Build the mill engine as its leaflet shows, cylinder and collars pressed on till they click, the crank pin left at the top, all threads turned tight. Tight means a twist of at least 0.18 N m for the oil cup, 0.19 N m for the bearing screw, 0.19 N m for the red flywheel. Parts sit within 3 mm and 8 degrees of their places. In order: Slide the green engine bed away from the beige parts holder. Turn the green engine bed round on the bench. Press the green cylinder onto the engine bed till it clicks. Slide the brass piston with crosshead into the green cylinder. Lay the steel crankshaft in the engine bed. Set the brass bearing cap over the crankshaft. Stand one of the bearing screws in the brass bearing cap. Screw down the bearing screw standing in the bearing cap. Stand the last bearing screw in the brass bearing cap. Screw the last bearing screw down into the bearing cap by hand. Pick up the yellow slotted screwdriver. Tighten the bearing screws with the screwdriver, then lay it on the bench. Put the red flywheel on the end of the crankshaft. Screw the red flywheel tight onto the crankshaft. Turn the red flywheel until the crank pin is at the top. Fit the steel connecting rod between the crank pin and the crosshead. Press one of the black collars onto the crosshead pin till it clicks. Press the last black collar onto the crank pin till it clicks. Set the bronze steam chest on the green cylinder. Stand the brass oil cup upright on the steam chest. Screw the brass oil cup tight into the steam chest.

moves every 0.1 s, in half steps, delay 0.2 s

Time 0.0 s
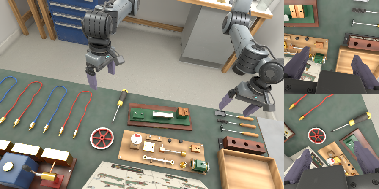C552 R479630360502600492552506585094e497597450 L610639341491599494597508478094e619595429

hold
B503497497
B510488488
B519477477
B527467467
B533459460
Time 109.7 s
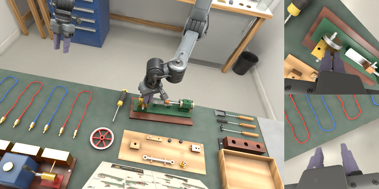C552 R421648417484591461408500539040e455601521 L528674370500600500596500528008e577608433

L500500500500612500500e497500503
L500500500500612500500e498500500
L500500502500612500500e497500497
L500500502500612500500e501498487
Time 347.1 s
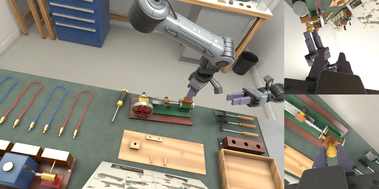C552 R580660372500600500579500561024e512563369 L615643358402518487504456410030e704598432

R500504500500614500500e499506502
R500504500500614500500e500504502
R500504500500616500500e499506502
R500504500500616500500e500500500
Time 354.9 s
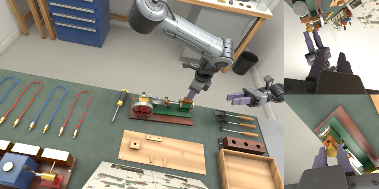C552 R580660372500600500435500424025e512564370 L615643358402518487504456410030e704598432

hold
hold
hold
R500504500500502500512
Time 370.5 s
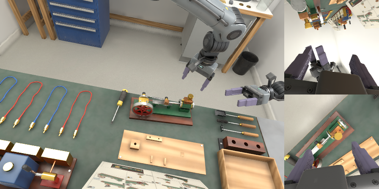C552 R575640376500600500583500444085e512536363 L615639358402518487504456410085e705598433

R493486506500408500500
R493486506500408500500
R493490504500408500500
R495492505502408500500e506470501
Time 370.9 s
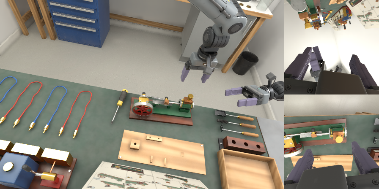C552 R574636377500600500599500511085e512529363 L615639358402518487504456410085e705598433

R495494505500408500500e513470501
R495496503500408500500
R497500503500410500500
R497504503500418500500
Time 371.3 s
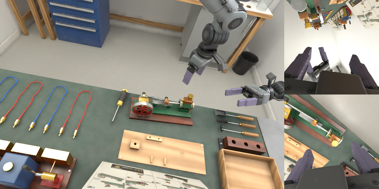C552 R572634378500600500569500573085e513523363 L615639358402518487504456410085e705598433

R499506502500436500500
R498506500500458500500
R500504498500480500500
R500500500
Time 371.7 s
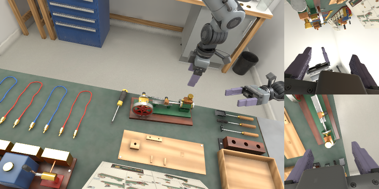C552 R572635378500600500516500599085e515520363 L615639358402518487504456410085e705598433

hold
R500500500
hold
hold
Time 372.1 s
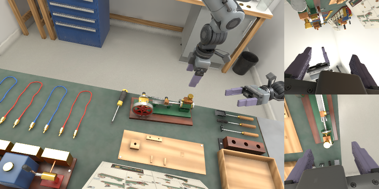C552 R572635378500600500507500600085e515520363 L615639358402518487504456410085e705598433

hold
hold
hold
hold
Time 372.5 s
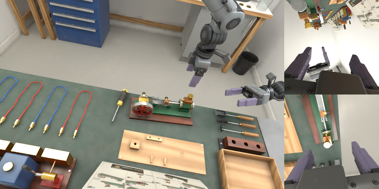C552 R572635378500600500507500600085e515520363 L615639358402518487504456410085e705598433

hold
hold
hold
hold
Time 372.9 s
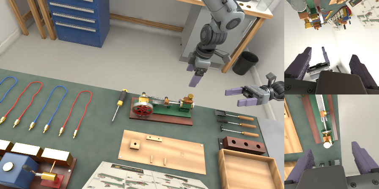C552 R572635378500600500507500600085e515520363 L615639358402518487504456410085e705598433

done
